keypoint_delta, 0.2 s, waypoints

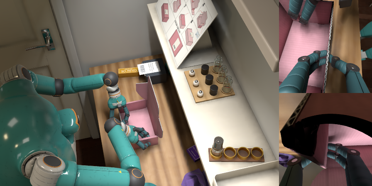R -57 1558 931, 62 77 12, -21 1 98, 10, tips 0 -17 142, 12 12 143, -12 10 143. L -181 1557 1040, 16 86 -48, -96 2 -28, 0, tips 0 11 143, 12 -2 145, -12 -4 144. Base. Camera 1595, -5 79 62, 100 6 0

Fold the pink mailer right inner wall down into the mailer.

R502508502495502509499501490t500507499i500499500m500501501 L500512500497502502497502502t500479489i500516492m500515494 B500500500
